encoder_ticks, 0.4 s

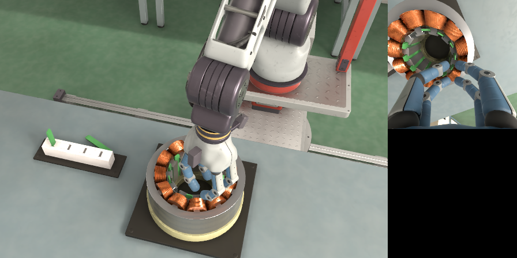R joints 12 17 110 0 48 -72, 792 -102 154, 9 -1 -100, 50 86 4, 10, tips 18 -12 146, 18 13 146, -18 11 146, -18 -12 146. Torso joints 380. Base. Camera 1202 -41 856, -60 -13 -79, -23 97 1
2181,2237,3297,2053,2596,1232,10,18,-12,146,18,13,146,-18,11,146,-18,-12,146,380,0,0,2048

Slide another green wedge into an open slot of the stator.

2297,2242,3262,2066,2630,1047,12,18,-13,146,18,14,146,-18,14,146,-18,-13,146,380,0,0,2048
